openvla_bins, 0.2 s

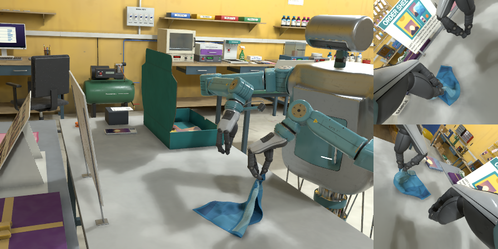R 134 89 1262, -3 96 28, -58 21 -79, 0, tips 13 38 124, 21 47 124, 4 49 125. L 217 150 1124, -3 96 27, 100 1 9, 0, tips 16 -36 125, 22 -49 125, 4 -47 126. Base. Camera 568, 5 -96 -27

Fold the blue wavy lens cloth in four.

135 131 133 130 128 127 0 128 128 128 128 128 128 128 128 128 135 131 133 127 129 125 0 128 128 128 128 128 128 128 128 128 128 128 128
